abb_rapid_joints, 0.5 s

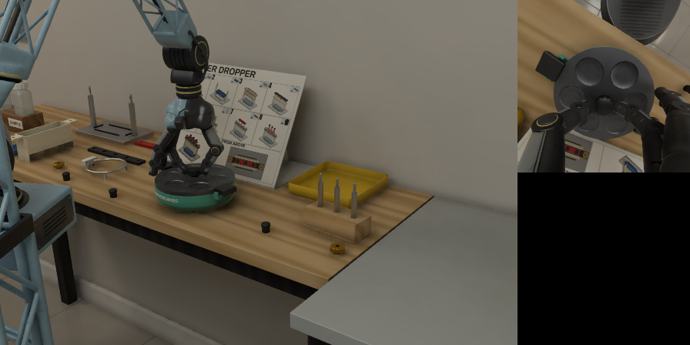R joints 54 23 28 125 -18 36 -104, 502 -259 88, 0 0 -100, 0 100 0, 27, tips 0 -26 175, 30 94 176, 0 24 177, -30 94 176. Torso joints 489. Camera -886 -757 636, 91 22 -36, 22 -97 -3
MoveAbsJ [54.2,22.9,27.8,124.9,-18.1,36.2,-103.5], vmax, fine, tool0;
g_MoveTo 26.7;
Set_thumb [0.0,-25.7,174.7];
Set_index [30.3,94.3,175.9];
Set_middle [0.0,24.3,177.0];
Set_ring [-30.3,94.3,175.9];
Set_torso [488.9];

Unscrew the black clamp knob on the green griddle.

MoveAbsJ [66.5,26.4,42.5,124.8,-28.3,38.8,-149.7], vmax, fine, tool0;
g_MoveTo 12.1;
Set_thumb [0.0,-1.0,164.6];
Set_index [30.3,94.4,175.8];
Set_middle [0.0,-14.6,158.8];
Set_ring [-30.3,94.4,175.8];
